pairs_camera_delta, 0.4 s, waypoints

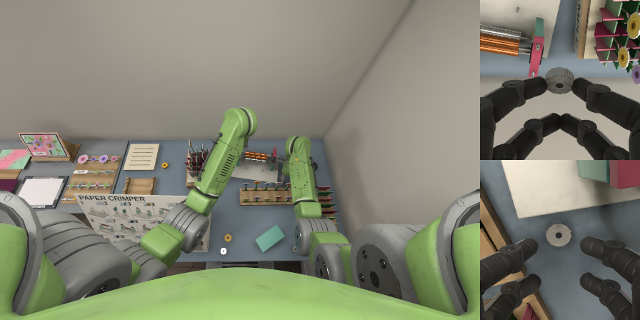R 223 76 925, 6 48 87, 29 -85 45, 36, tips 18 -26 147, 18 25 146, -18 26 146, -18 -26 146. L -30 -69 778, -12 12 99, -99 2 -12, 20, tips 18 17 146, 18 -19 146, -18 -5 146, -18 6 146. Base. Head 0 62. Camera 892, 0 -47 -88

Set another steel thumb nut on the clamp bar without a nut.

R: position x=+0 y=+0 z=+0 grip=+1 thumb thumb_x=+0 thumb_y=+0 thumb_z=+0 index index_x=+0 index_y=+0 index_z=+0 middle middle_x=+0 middle_y=+0 middle_z=+0 ring ring_x=+0 ring_y=+0 ring_z=+0 | L: position x=+19 y=+4 z=+60 rotation rx=+7.5 ry=-4.2 rz=-16.3 grip=-15 thumb thumb_x=+0 thumb_y=-9 thumb_z=-4 index index_x=+0 index_y=+15 index_z=-6 middle middle_x=+0 middle_y=+14 middle_z=-7 ring ring_x=+0 ring_y=-13 ring_z=-7 | base forward=+0 left=+0 turn_left=+0.0
